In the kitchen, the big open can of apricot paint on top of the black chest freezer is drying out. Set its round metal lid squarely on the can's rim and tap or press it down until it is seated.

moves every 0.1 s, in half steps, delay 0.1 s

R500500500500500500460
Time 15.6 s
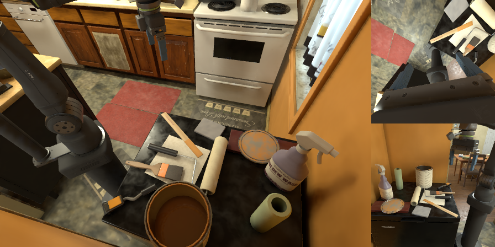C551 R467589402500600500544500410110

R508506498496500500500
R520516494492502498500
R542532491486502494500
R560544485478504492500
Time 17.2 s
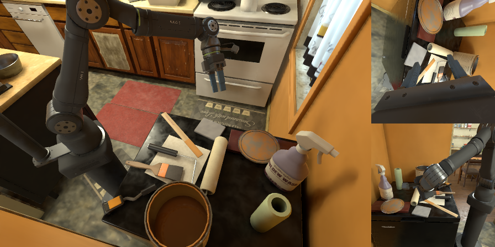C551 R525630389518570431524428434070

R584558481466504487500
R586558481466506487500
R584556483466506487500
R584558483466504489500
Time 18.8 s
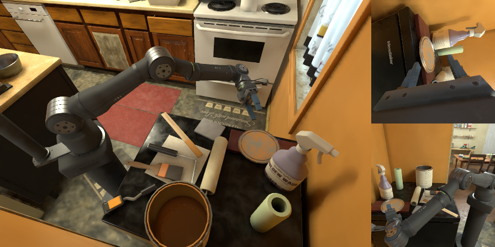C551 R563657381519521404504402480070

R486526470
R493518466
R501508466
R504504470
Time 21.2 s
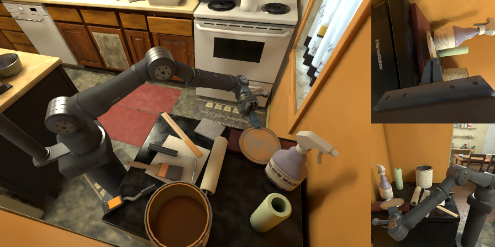C551 R562662368519521404504402480003

R476434516
R458430497496500500500
R440434475494502500500
R429434463494504500500
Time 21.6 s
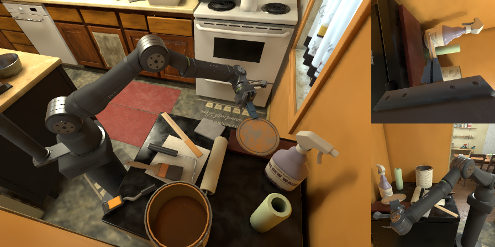C551 R554647369519519404504402481003

R427438459496504500500
R427440459496504500500
R427440459494504498500
R427440459494504498500
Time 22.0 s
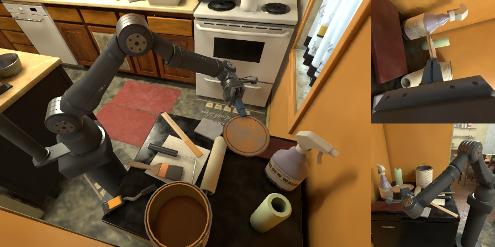C551 R541635361518516403503401484003

R429444457494504500500
R427446451494504500500
R427452445494504500500
R429460441494504500500
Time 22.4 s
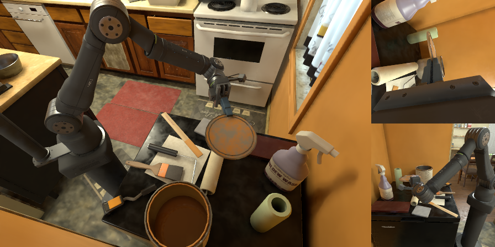C551 R524623351516512402502401488003

R431468433494504500500
R433476427494502498500
R435484423494502498500
R439494421494504500500
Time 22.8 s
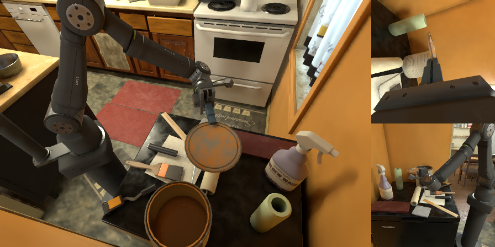C551 R509615337514508401501400492003

R441498417494504500500
R443502419494502500500
R443504417494502500500
R449504423
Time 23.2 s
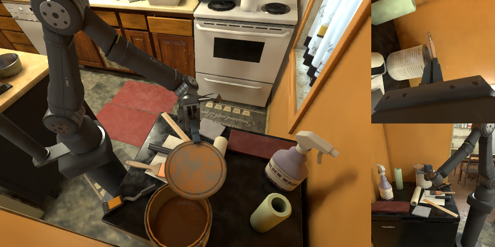C551 R496615319512504401501400497003

R455504431496502500500
R469502451496502498500
R480500470
R490500488
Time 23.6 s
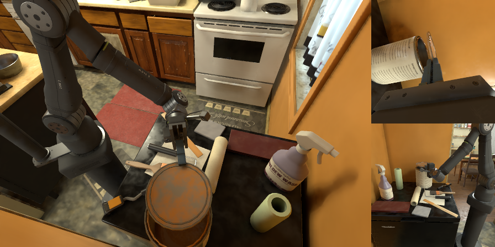C551 R486616303511500401500400500003

R498500498
hold
hold
R500514494
